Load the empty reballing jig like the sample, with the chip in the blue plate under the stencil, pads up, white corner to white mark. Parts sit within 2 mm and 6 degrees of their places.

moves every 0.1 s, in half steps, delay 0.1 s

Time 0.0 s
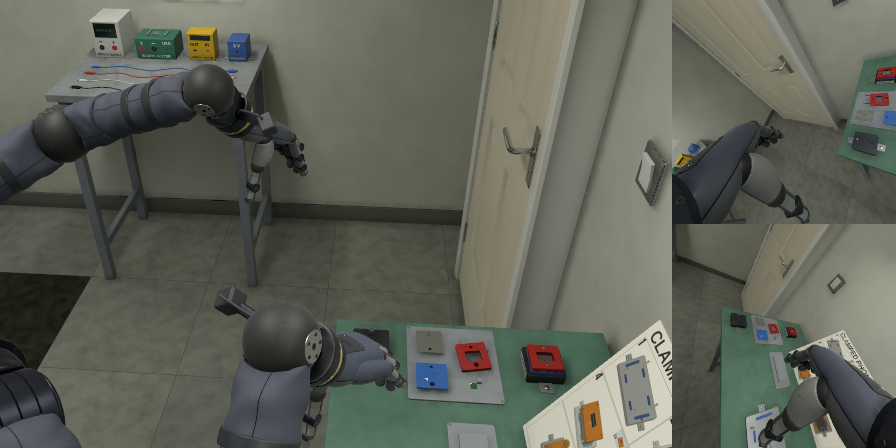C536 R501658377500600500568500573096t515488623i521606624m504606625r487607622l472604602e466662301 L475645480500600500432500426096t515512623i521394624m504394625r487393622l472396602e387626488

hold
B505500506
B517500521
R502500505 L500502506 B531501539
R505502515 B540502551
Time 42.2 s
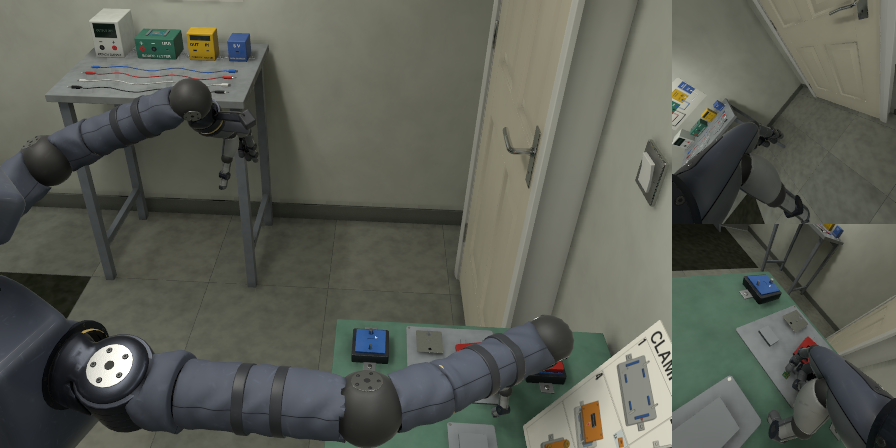C536 R565725431497598483468515594040t515509616i515584617m506544575r490540567l478539560e509668381 L451669531500600500460500409096t515512623i521394624m504394625r487393622l472396602e366652510

R498482506505502504500t501511490i501489491
R496486512508504503500t501510493i501490495
R496496515509506505500t501506498i501494499
R494502513509506505500t501509499i501495500
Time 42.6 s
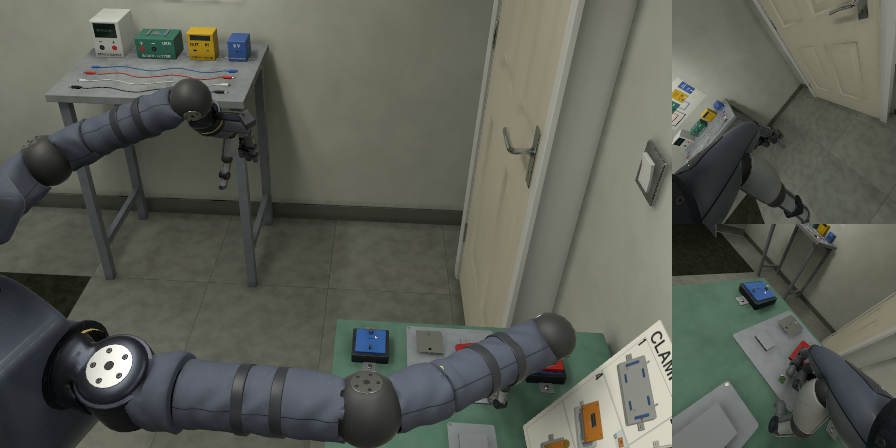C536 R564723434493599488471510595020t517522607i517571608m506544575r490540567l478539560e509668381 L451669531500600500460500409096t515512623i521394624m504394625r487393622l472396602e366652510

R494504513509506505500i501495500
R494502513509506505500t500502500i500499500
R496502512509504505500t500499499i501494498m500500498r500500498l501500498
R495502509508504503500t500498500i500498500m500500499r500500499l501500500
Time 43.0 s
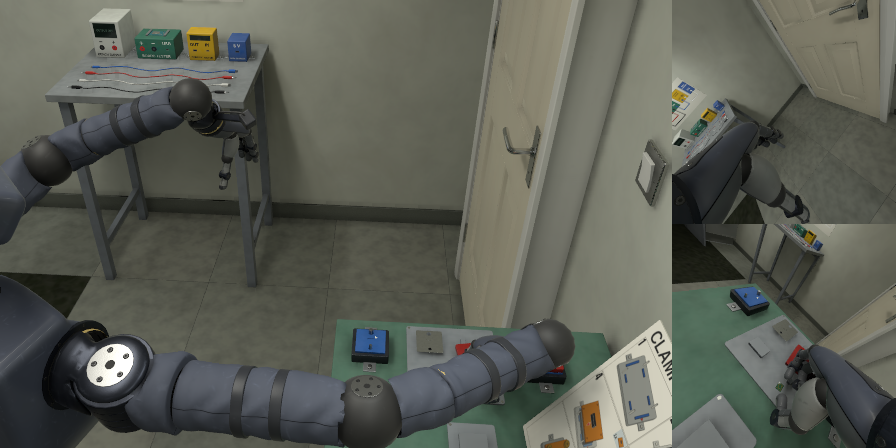C536 R563723436490599494474503596013t517528607i517567608m506544575r490540567l478539560e509669380 L451669531500600500460500409096t515512623i521394624m504394625r487393622l472396602e366652510

Rt500502500
R499500502t501506498i501495498r500500499l500500499
Rt501502500i500500501m500500501r500500501l499500500
Rt500504499i500495499m500500499r500500499l500500499
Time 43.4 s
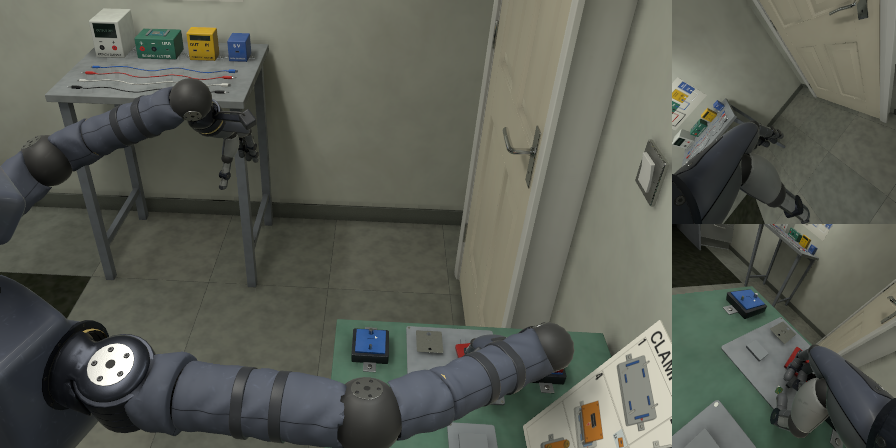C536 R562724437489599496475501597008t518530605i518562606m506544574r490540565l479539559e509669379 L451669531500600500460500409096t515512623i521394624m504394625r487393622l472396602e366652510

Rt500499501i499503501m500500501r500500501l500500501
hold
Rm500500501
hold
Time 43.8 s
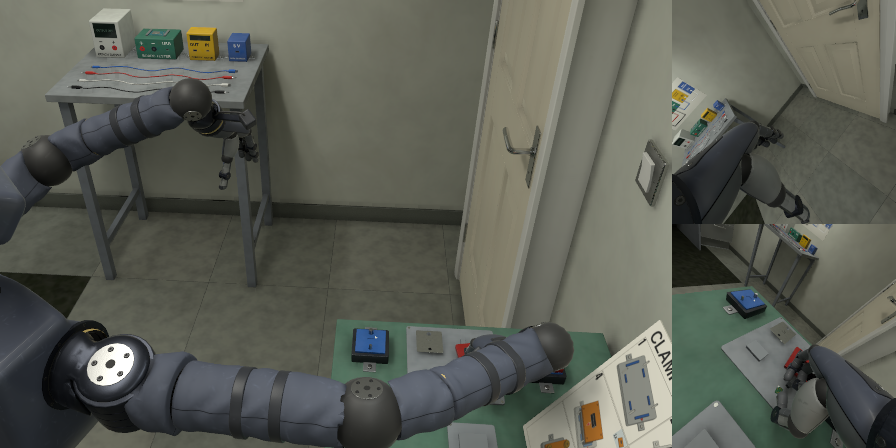C536 R562724437489599496475501597009t518530606i518564607m506543574r490540566l478539560e509669379 L451669531500600500460500409096t515512623i521394624m504394625r487393622l472396602e366652510

hold
R500504503500498500500t500499500
R503508505501496498500
R504516508503494500500
R503522510502494501500
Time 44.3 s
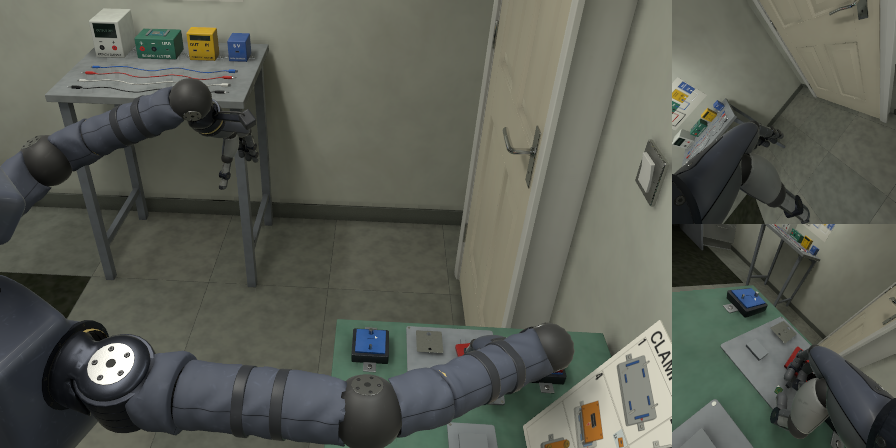C536 R563725438490599497473500596010t518529606i518565607m506543574r490540566l478539560e509669381 L451669531500600500460500409096t515512623i521394624m504394625r487393622l472396602e366652510

R502522507500496500500
R500516503
R500512500
R500508500
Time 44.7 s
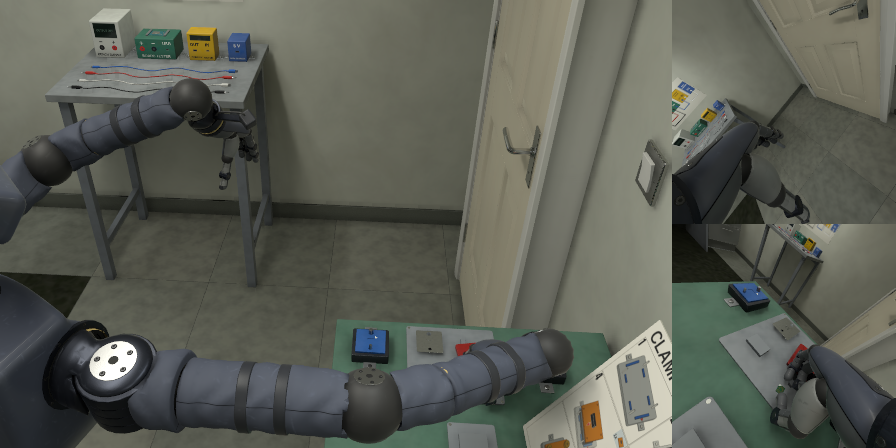C536 R563729439489599497471500596010t518529606i518565607m506543574r490540566l478539560e510670384 L451669531500600500460500409096t515512623i521394624m504394625r487393622l472396602e366652510

R500506500
R500504500
hold
Ri500501501
Rt500504501i501497501
Ri501496501
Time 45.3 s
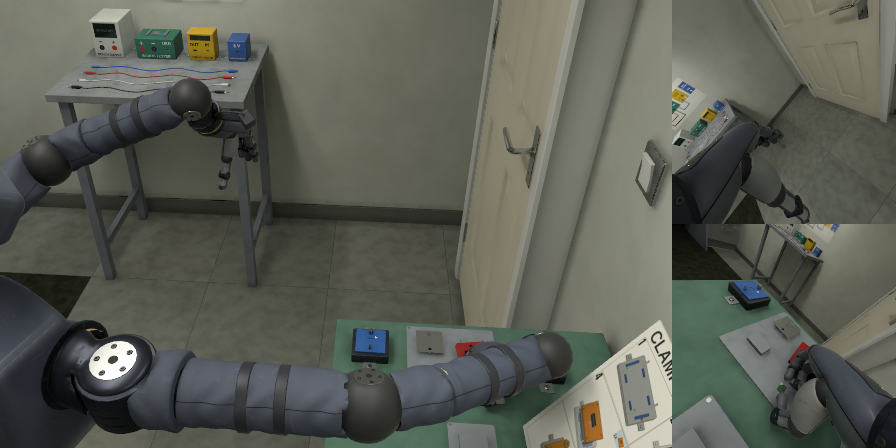C536 R563730439489599497471500596010t518529606i518565608m506543574r490540566l478539560e510671385 L451669531500600500460500409096t515512623i521394624m504394625r487393622l472396602e366652510

Rt500504500i500495500
Rt500503500i500495500
Ri500495500
Ri501495500
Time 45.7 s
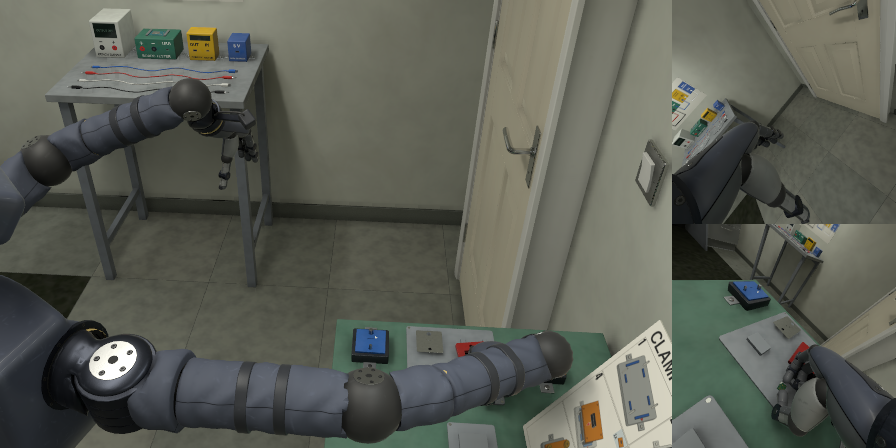C536 R563730439489599497471500596003t518534606i518559608m506543574r490540566l478539560e510671385 L451669531500600500460500409096t515512623i521394624m504394625r487393622l472396602e366652510

Rt500502500i501495500
Rt500499499i500499499m500500499r500500499l501500499
Rm500500498r500501498l501500498
Rm500500497
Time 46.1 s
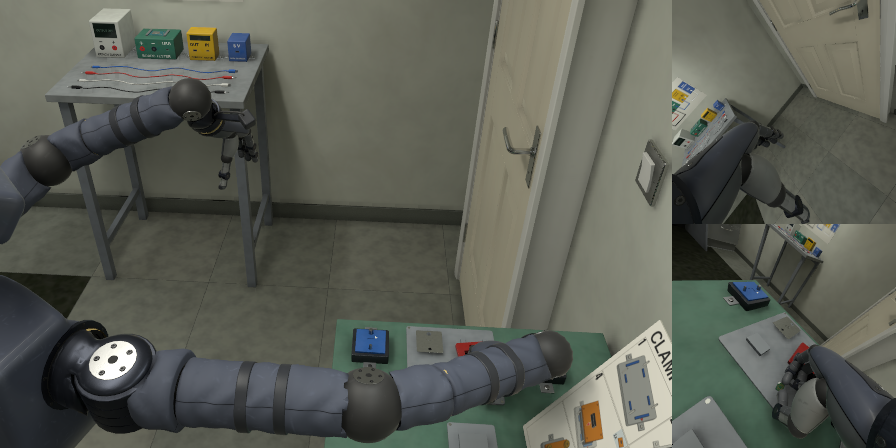C536 R563730440489599497471500596002t518533606i519557607m506543573r490540565l479539559e510671385 L451669531500600500460500409096t515512623i521394624m504394625r487393622l472396602e366652510

Rt500502500i500499500r500501498l500501498
hold
hold
R500502500
R500500500
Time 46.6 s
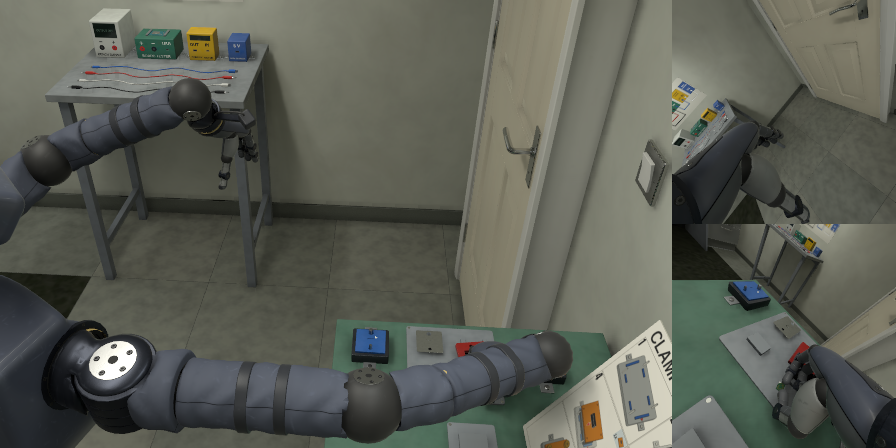C536 R563730439489599497471500596002t518534606i518557608m506543571r490541563l479540557e510671385 L451669531500600500460500409096t515512623i521394624m504394625r487393622l472396602e366652510

R500496500
R500492500
R498488499
R497484500
R499474502
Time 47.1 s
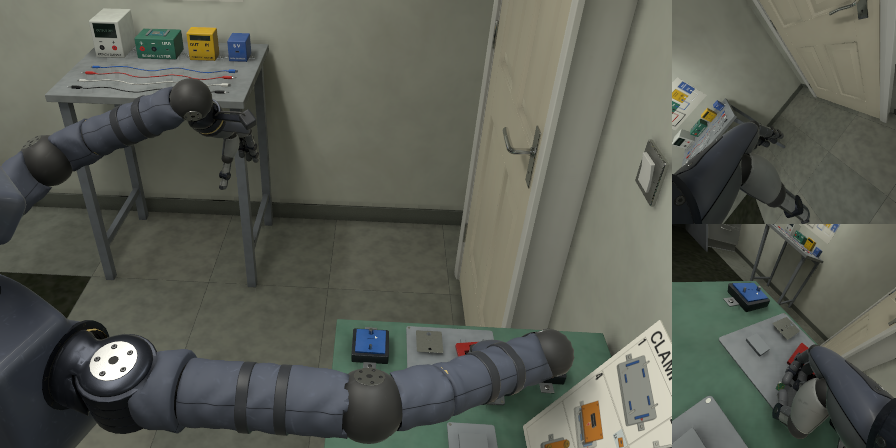C536 R563728439489599497471500596002t518534606i518557608m506543571r490541563l479540557e510670384 L451669531500600500460500409096t515512623i521394624m504394625r487393622l472396602e366652510

R499464502
R489458504500512500500
R477458510498526499500
R465472515498540496500
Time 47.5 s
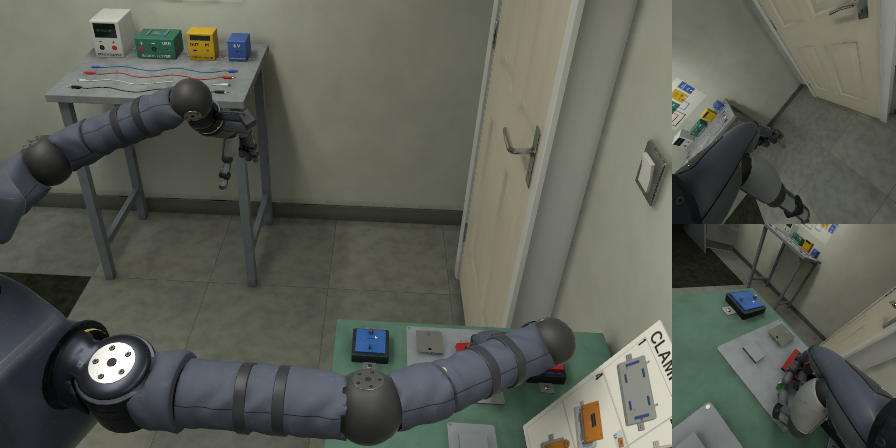C536 R563722440489599497474500597002t518534606i518557608m506543571r490541563l479540557e509669381 L451669531500600500460500409096t515512623i521394624m504394625r487393622l472396602e366652510

R455488521498552496500
R451498523500558497500
R452498526501558496500
R450498524502558497500e476524450
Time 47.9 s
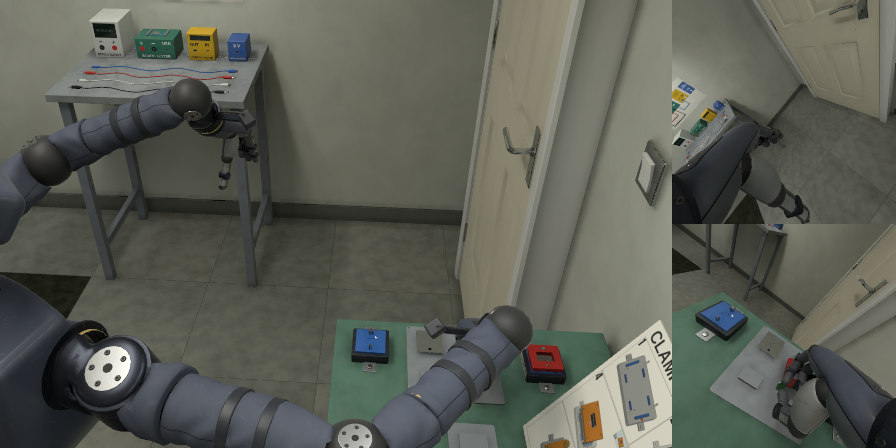C536 R553719444492600499515502599002t518534606i518557608m506543571r490541563l479540557e503674361 L451669531500600500460500409096t515512623i521394624m504394625r487393622l472396602e366652510

R449498526501558498500e480522464
R450500524501558498500
R452500526501558498500
R451500523503558500500
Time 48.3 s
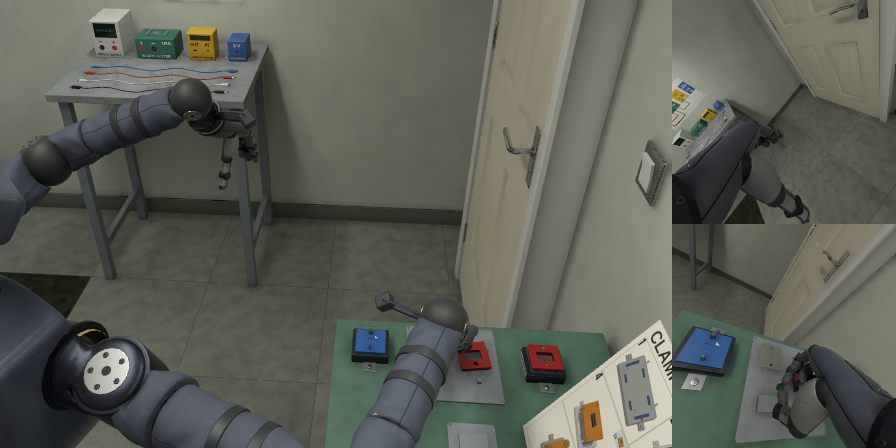C536 R543718450495600503554500584002t518534606i518557608m506543571r490541563l479540557e500677355 L451669531500600500460500409096t515512623i521394624m504394625r487393622l472396602e366652510

R453500524503558500500
R453500524502558501500
R452500526502560501500
R452500526502560501500
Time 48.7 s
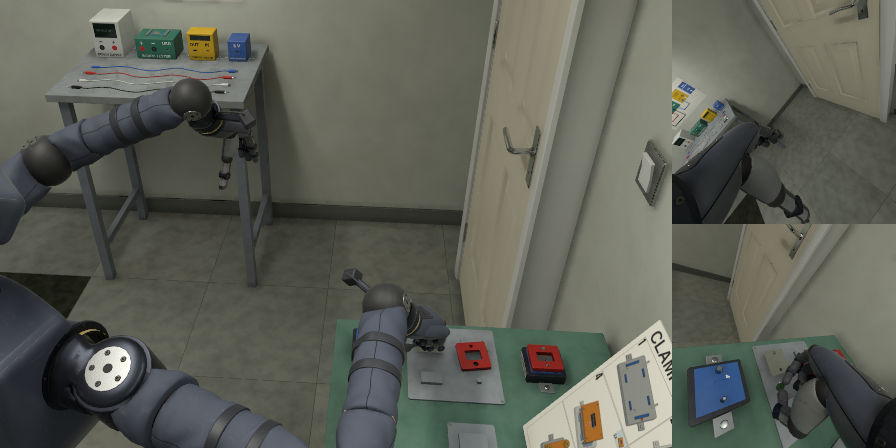C536 R534718454497600506581499559002t518534606i518557608m506543571r490541563l479540557e501675357 L451669531500600500460500409096t515512623i521394624m504394625r487393622l472396602e366652510

R452500526503558502500
R453500524503558502500
R453502524503558502500
R458510521503550502500
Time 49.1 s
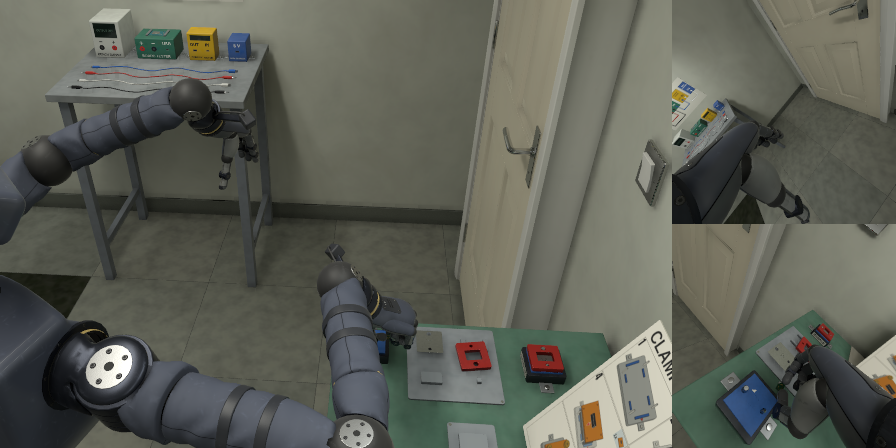C536 R524718460499600510598499520002t518534606i518557608m506543571r490541563l479540557e506671369 L451669531500600500460500409096t515512623i521394624m504394625r487393622l472396602e366652510

R466520517502538501500e512480558
R483526509502522501500
R495524503
R498520499499502502500
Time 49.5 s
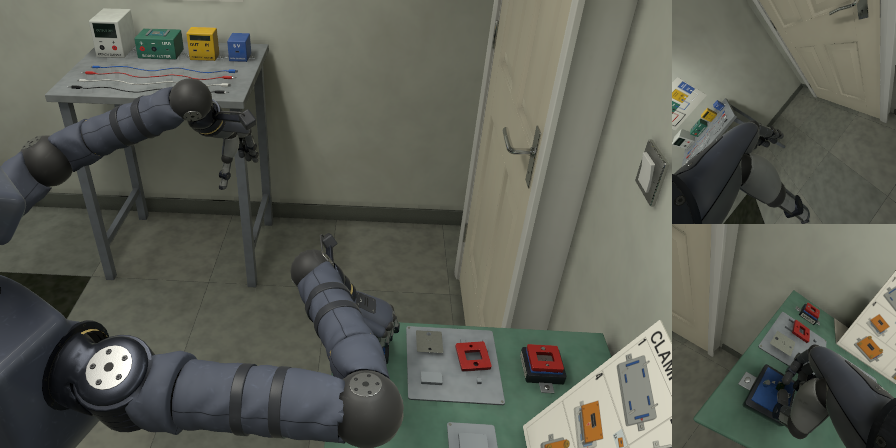C536 R517723463501599512600500491002t518534606i518557608m506543571r490541563l479540557e509668381 L451669531500600500460500409096t515512623i521394624m504394625r487393622l472396602e366652510

R500512500
R500506500
hold
hold
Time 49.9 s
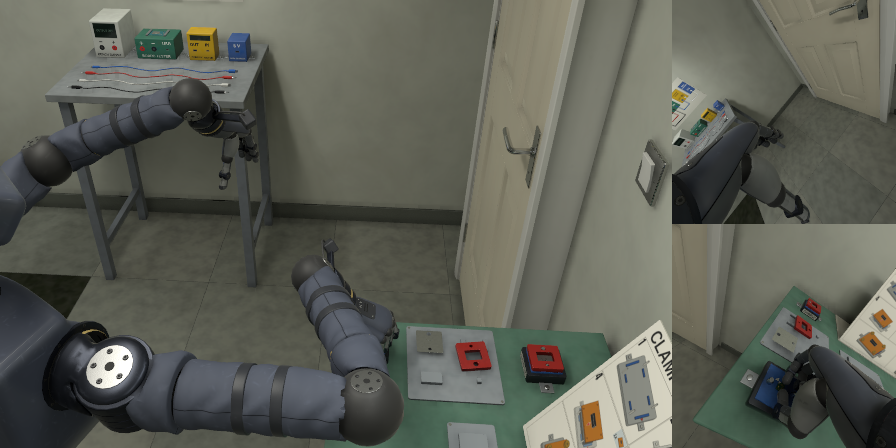C536 R517725463501599511600500491002t518534606i518557608m506543571r490541563l479540557e509668382 L451669531500600500460500409096t515512623i521394624m504394625r487393622l472396602e366652510

hold
R500502500
hold
hold
hold
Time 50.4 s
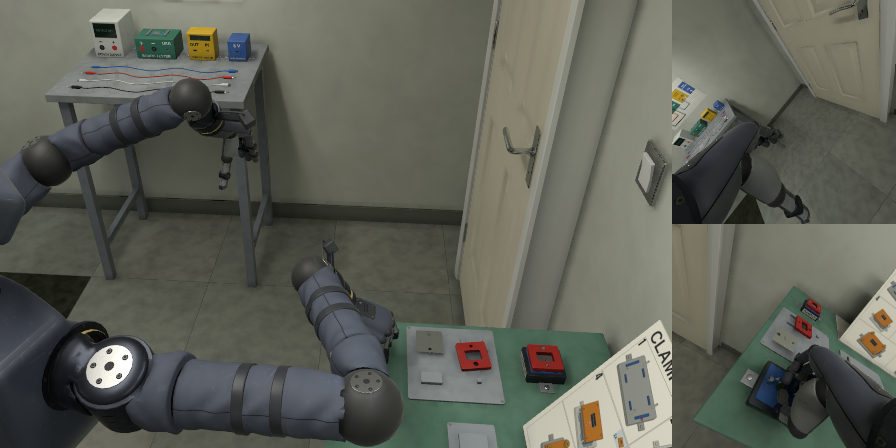C536 R517725463501599511600500491002t518534606i518557608m506543571r490541563l479540557e509668382 L451669531500600500460500409096t515512623i521394624m504394625r487393622l472396602e366652510

hold
R500500500501488498500
R498500499500478497500
R500500497500484497500
hold
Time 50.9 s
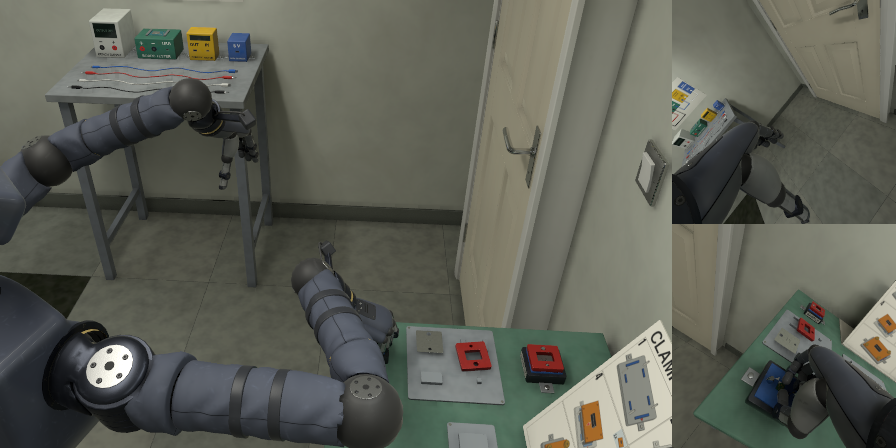C536 R517725463501599512600499499002t518534606i518557608m506543571r490541563l479540557e509669379 L451669531500600500460500409096t515512623i521394624m504394625r487393622l472396602e366652510

hold
R499500502
hold
hold
hold
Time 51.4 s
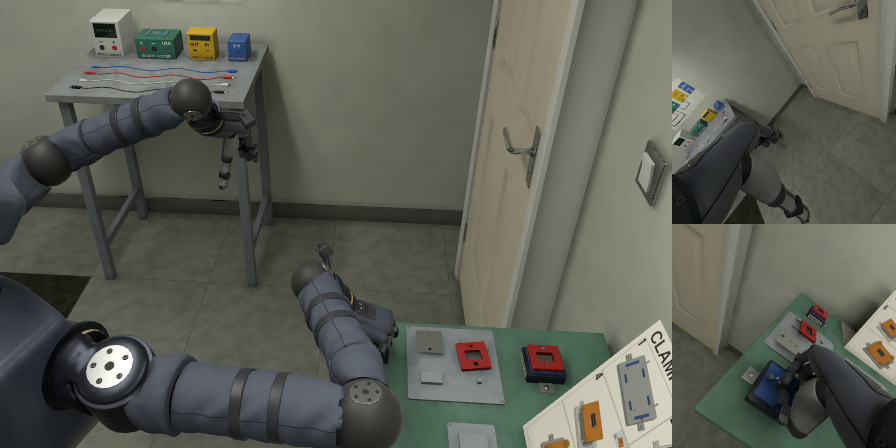C536 R517725463501599512600499501002t518534606i518557608m506543571r490541563l479540557e509669378 L451669531500600500460500409096t515512623i521394624m504394625r487393622l472396602e366652510

hold
R500500503
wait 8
R500500497
hold
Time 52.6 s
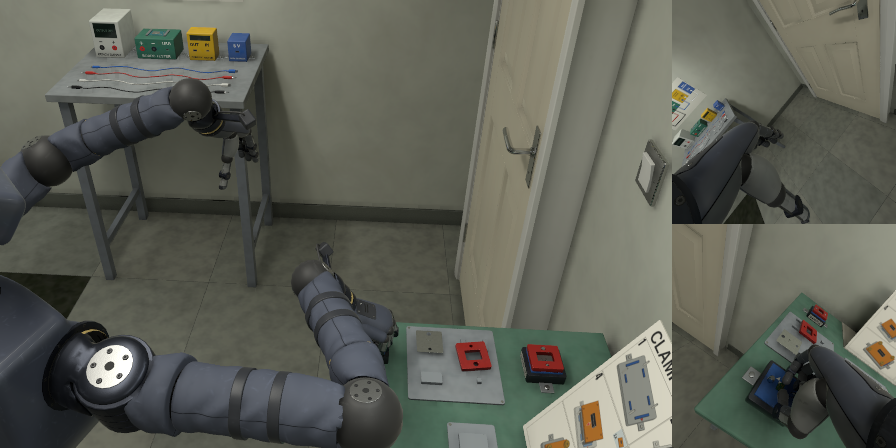C536 R517725463501599512600499501002t518534606i518557608m506543571r490541563l479540557e509669379 L451669531500600500460500409096t515512623i521394624m504394625r487393622l472396602e366652510

hold
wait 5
R499500502500498500500
hold
R499500502500498500500
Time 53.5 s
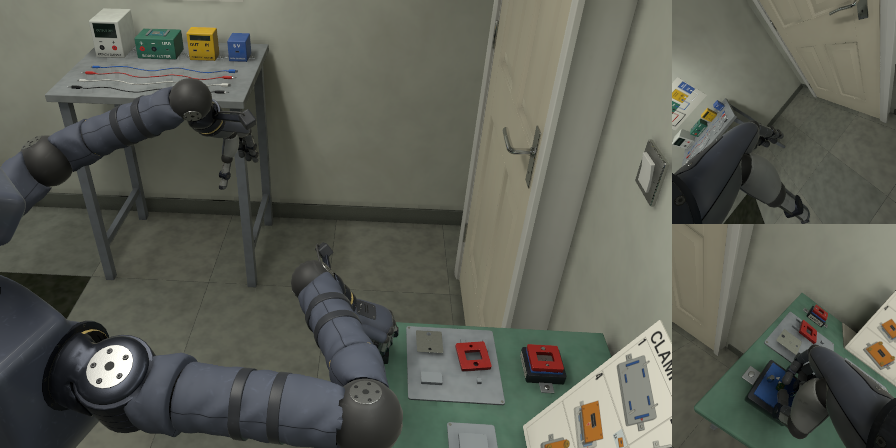C536 R517725463501599512600499502002t518534606i518557608m506543571r490541563l479540557e509669378 L451669531500600500460500409096t515512623i521394624m504394625r487393622l472396602e366652510

hold
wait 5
R501500498
hold
hold
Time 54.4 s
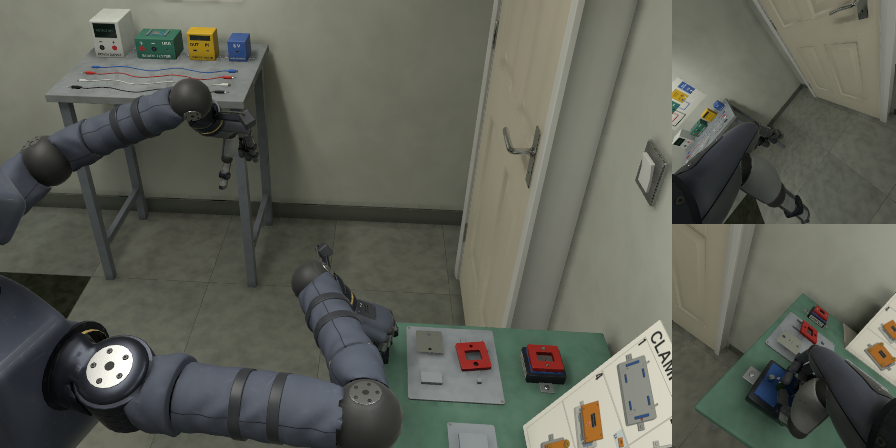C536 R517725463501599512600499502002t518534606i518557608m506543571r490541563l479540557e509669378 L451669531500600500460500409096t515512623i521394624m504394625r487393622l472396602e366652510

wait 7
Rt501500500i500499500
Rt500498500i500502500
Rt500496501i500503500
Rt500497500i500504500
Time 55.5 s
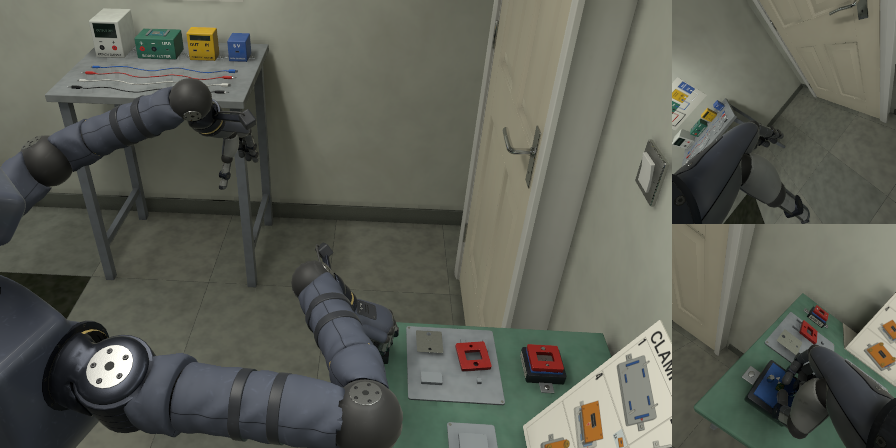C536 R517725463501599512600499502004t518532606i518559608m506543571r490541563l479540557e509669378 L451669531500600500460500409096t515512623i521394624m504394625r487393622l472396602e366652510

Rt500499500
hold
hold
R500494500
R501484498
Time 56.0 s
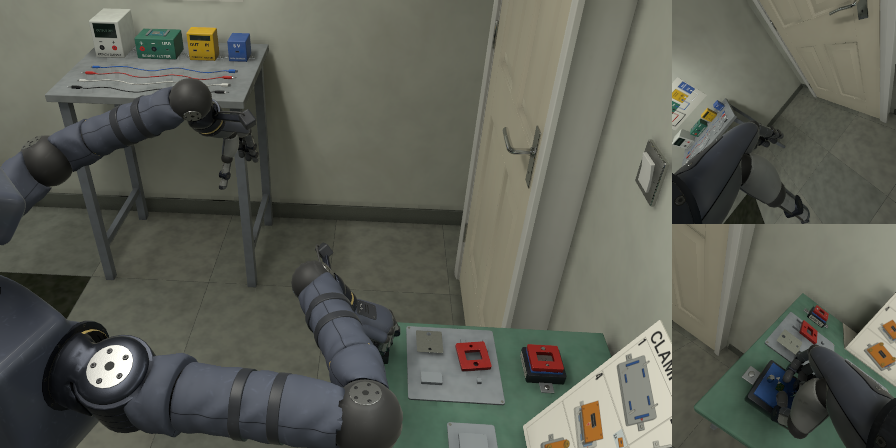C536 R517725463501599512600499502006t518531606i518561608m506543571r490541563l479540557e509669378 L451669531500600500460500409096t515512623i521394624m504394625r487393622l472396602e366652510

R506468499i500501500m500500501r500500501l500500501
R516458502499502502500t500496500i499505500m500500502r500500502
R548466507496506502500t499488500i498513500
R581482513494508501500t497483504i497518503m500500502l500500501
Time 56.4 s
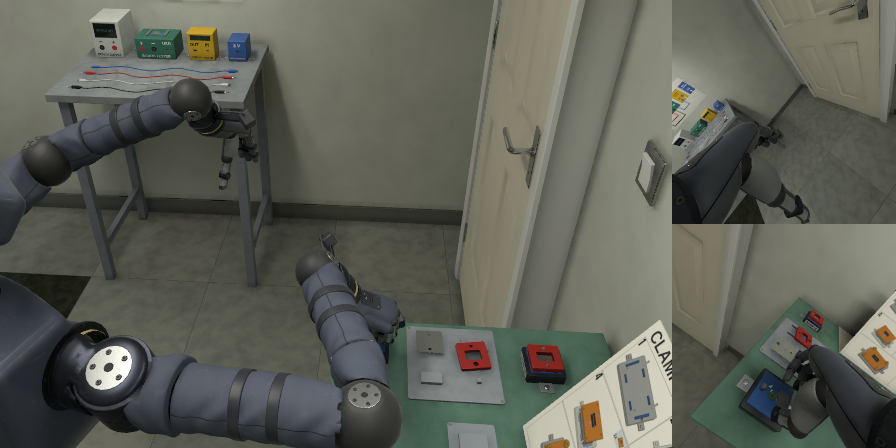C536 R520718463501599511600499501010t518529606i518564608m506543572r490541565l478540558e508668378 L451669531500600500460500409096t515512623i521394624m504394625r487393622l472396602e366652510

R600494515494508501500r500499501
R600502513494510501500t498492504
R579510509494508501500t499497501l501499501e503490528
R555518508497506500500i500501501e503492522
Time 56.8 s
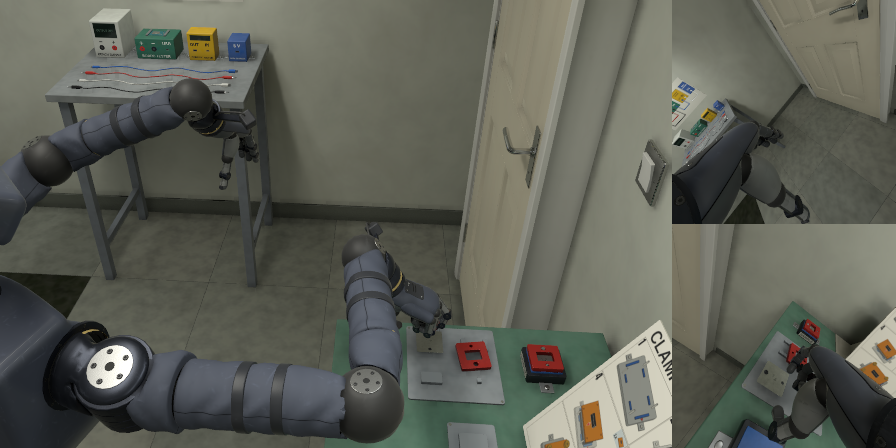C536 R541718466499600506600501494034t515513611i515580611m506543574r490540566l478540559e509666384 L451669531500600500460500409096t515512623i521394624m504394625r487393622l472396602e366652510

R529518505
R510516500
hold
hold
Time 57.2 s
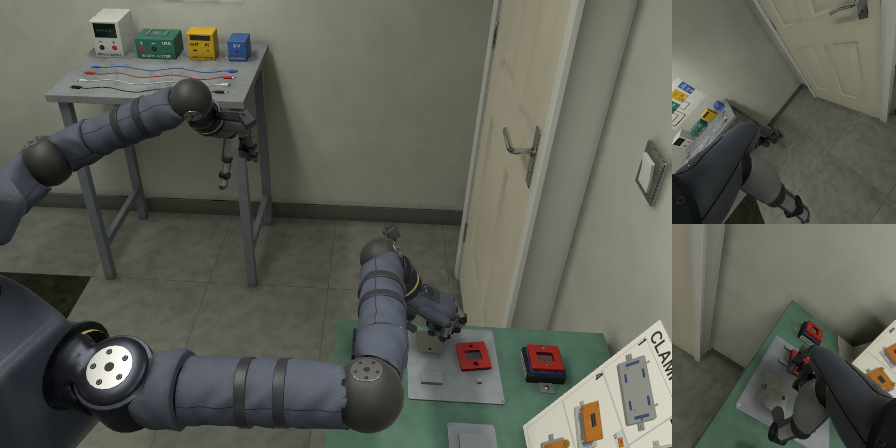C536 R545721467500600506600501493034t515513610i515581612m506543574r490540566l479539559e510666385 L451669531500600500460500409096t515512623i521394624m504394625r487393622l472396602e366652510

hold
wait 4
R499506502
R499514502498500499500
R500526500
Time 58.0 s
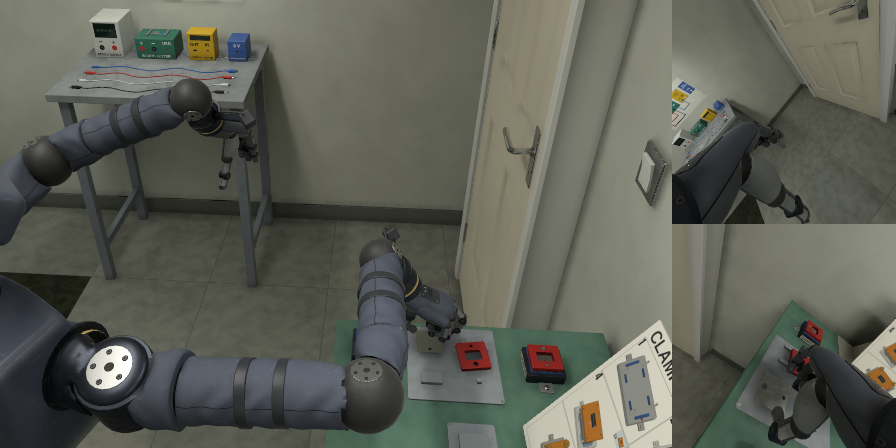C536 R545722467500600506600500493034t515513610i515581612m506543574r490540566l479539559e510667386 L451669531500600500460500409096t515512623i521394624m504394625r487393622l472396602e366652510

R500532500
R498530499
R498520499
R500512500
